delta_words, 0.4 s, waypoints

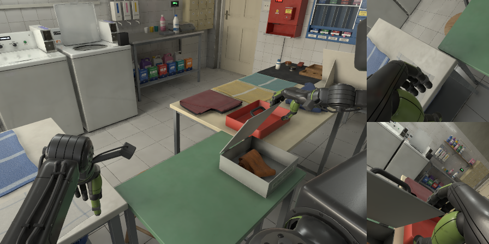R 355 409 810, -24 88 41, -45 -47 75, 48, tips 15 16 124, 21 78 125, 4 79 125, -12 78 121, -28 81 109. L -216 468 428, 4 99 -13, 34 -13 -93, 44, tips 15 -17 125, 21 -76 126, 4 -76 125, -13 -77 122, -28 -78 109. Base. Camera 1468, 0 49 87, 100 0 0

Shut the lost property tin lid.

R right 27 down 57 near 34 ccw 6 open 1t500500500i500501500m500500500r500499500l501499500 L right 0 open 1t500500500m500500500r500500500l500500500 B500500500
